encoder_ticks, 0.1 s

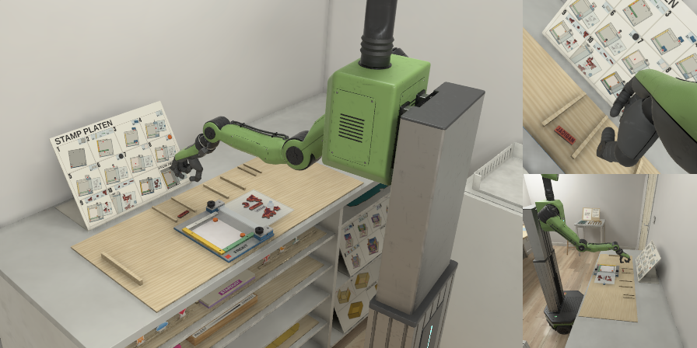R joints 36 -5 57 -56 -8, 681 -96 116, 1 -2 -100, 99 16 1, 9, tips 18 30 106, 18 64 108, 7 43 74, -10 40 66. Torso joints 836. Base. Camera -454 1126 1067, 50 -72 -49, -81 -58 2
2460,1991,2698,1408,1955,9,18,30,106,18,64,108,7,43,74,-10,40,66,836,0,0,2048

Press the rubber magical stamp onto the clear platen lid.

2459,1991,2710,1397,1955,9,18,29,106,18,64,108,6,43,75,-10,40,66,812,0,0,2048
